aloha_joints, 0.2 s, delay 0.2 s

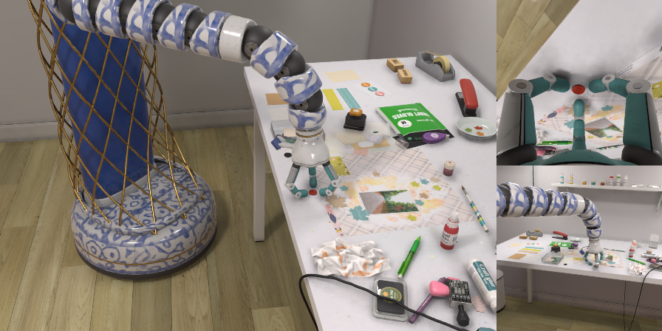R joints 51 28 -32 0 -8 -26 -50, 899 -221 751, 14 1 -99, 44 90 7, 32, tips 0 -24 132, 20 12 132, -21 12 132. Torso joints 465. Camera 1429 -1158 1547, -51 66 -56, 79 61 0
[0.882, 0.481, -0.559, 0.000, -0.141, -0.457, -0.872, 0.23, 0.000, -0.024, 0.132, 0.020, 0.012, 0.132, -0.021, 0.012, 0.132, 0.465]

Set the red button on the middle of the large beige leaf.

[0.879, 0.481, -0.557, -0.002, -0.142, -0.455, -0.874, 0.17, 0.000, -0.020, 0.133, 0.017, 0.009, 0.133, -0.017, 0.010, 0.132, 0.464]
